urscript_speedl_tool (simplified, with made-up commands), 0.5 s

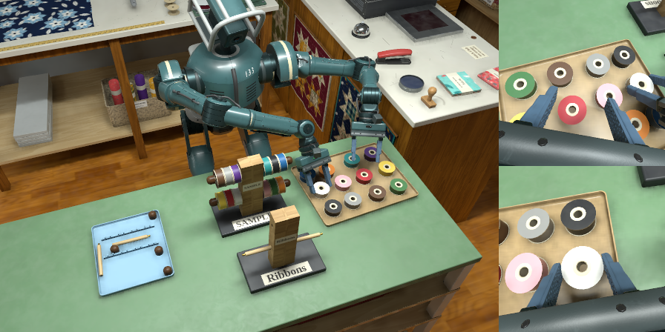R 238 1187 1018, 30 76 -57, -89 0 -46, 57. L 388 1109 1078, -6 74 -66, -99 5 15, 69. Base. Camera 1219, 0 73 69, 100 1 0

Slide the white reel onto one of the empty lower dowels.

right: speedl(in_tool([0.061, 0.008, -0.069, 0.02, 0.02, 0.07]), a=5)
right: rq_move(142)
left: speedl(in_tool([0.002, 0.006, 0.004, 0.00, -0.01, -0.02]), a=5)
left: rq_move(96)
set_base([0.000, 0.000, 0.000])
